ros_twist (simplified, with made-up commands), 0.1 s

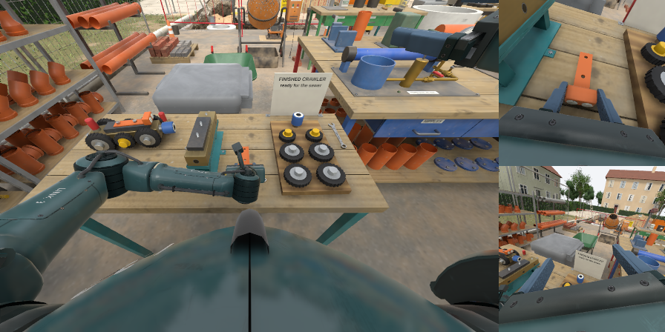R 432 -276 1252, 93 35 -7, 36 -86 36, 110. L 485 15 844, 80 3 -59, 4 -100 0, 53. Base. Head 0 50. Camera 106 0 1295, 64 0 -77, 0 -100 0

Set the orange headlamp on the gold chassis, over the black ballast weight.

right_twist: {linear: {x: 0.000, y: 0.000, z: 0.000}, angular: {x: 0.00, y: 0.00, z: 0.00}}
right_gripper: {position: 0.110}
left_twist: {linear: {x: 0.000, y: 0.000, z: 0.140}, angular: {x: 0.00, y: 0.00, z: 0.00}}
left_gripper: {position: 0.046}
cmd_vel: {linear: {x: 0.000, y: 0.000}, angular: {z: 0.00}}
head: {pan: 0.00, tilt: 0.00}
